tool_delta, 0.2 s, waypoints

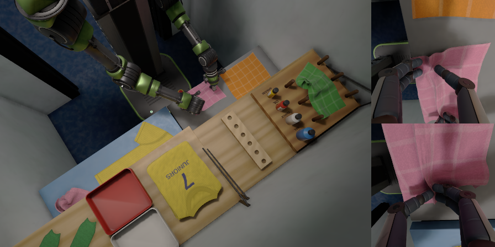R 0 1383 368, 0 100 0, 61 0 -79, 0, tips 0 -8 139, 12 7 142, -12 10 142. L 137 1379 489, 0 100 0, 44 0 -90, 22, tips 0 11 145, 12 -29 146, -12 -28 146. Base. Camera 1376, 0 98 19, 100 0 0

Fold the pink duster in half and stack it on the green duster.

R500501500500500500513t500492507i500504505m500504505 L500500504499500500495t500495500i500501500m500501500 B500500500
